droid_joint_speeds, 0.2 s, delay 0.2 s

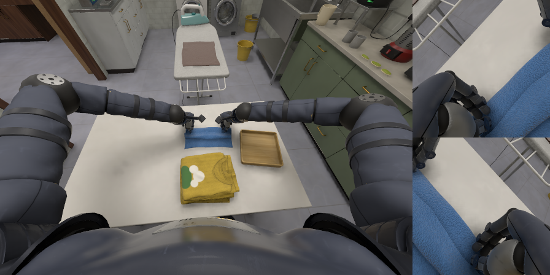R joints 80 33 -112 93 50 -43 63, 560 -98 26, -11 1 -99, 93 35 -10, 3, tips 15 38 125, 21 56 125, 4 56 125, -13 57 122, -28 59 109. L joints 89 26 -124 95 47 -44 87, 557 84 26, -11 -3 -99, -98 17 10, 2, tips 15 -39 123, 21 -55 125, 4 -56 126, -12 -57 122, -28 -58 110. Torso joints 724. Base. Head 0 57. Camera 120 0 622, 54 0 -84, 0 -100 0

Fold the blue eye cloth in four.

[-0.03, 0.00, 0.01, -0.02, -0.06, 0.01, 0.03, 0.97, 0.000, 0.000, 0.000, 0.000, 0.000, 0.000, 0.000, 0.000, 0.000, 0.000, 0.000, 0.000, 0.000, 0.000, 0.000, -0.04, -0.01, 0.00, -0.03, -0.08, 0.01, 0.03, 0.96, 0.000, 0.000, 0.000, 0.000, 0.000, 0.000, 0.000, 0.000, 0.000, 0.000, 0.000, 0.000, 0.000, 0.000, 0.000, -0.001, 0.000, 0.000, 0.00, 0.00, 0.00]
